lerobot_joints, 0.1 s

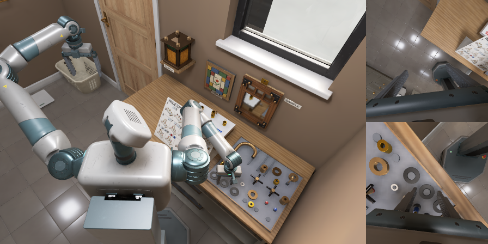R joints 74 -4 127 139 130 79 -143, 227 -446 36, -1 0 -100, 2 100 0, 68. L joints 129 44 -112 89 -63 98 -139, 605 323 514, 0 0 -100, 0 -100 0, 128. Torso joints 822. Base. Camera -328 -185 1279, 63 -1 -78, 2 -100 2
{"right_j1.pos": 73.7, "right_j2.pos": -3.9, "right_j3.pos": 127.5, "right_j4.pos": 138.7, "right_j5.pos": 129.9, "right_j6.pos": 79.1, "right_j7.pos": -143.0, "right_grip.pos": 53, "left_j1.pos": 129.2, "left_j2.pos": 44.4, "left_j3.pos": -111.6, "left_j4.pos": 89.0, "left_j5.pos": -63.1, "left_j6.pos": 97.7, "left_j7.pos": -138.9, "left_grip.pos": 100, "t1.pos": 822.5, "forward.pos": 0.0, "left.pos": 0.0, "turn_left.pos": 0.0}

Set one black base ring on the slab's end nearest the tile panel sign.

{"right_j1.pos": 72.3, "right_j2.pos": -4.1, "right_j3.pos": 128.1, "right_j4.pos": 138.0, "right_j5.pos": 131.7, "right_j6.pos": 79.8, "right_j7.pos": -142.7, "right_grip.pos": 53, "left_j1.pos": 129.2, "left_j2.pos": 44.5, "left_j3.pos": -111.6, "left_j4.pos": 89.0, "left_j5.pos": -63.1, "left_j6.pos": 97.7, "left_j7.pos": -138.9, "left_grip.pos": 100, "t1.pos": 822.5, "forward.pos": 0.0, "left.pos": 0.1, "turn_left.pos": 0.0}
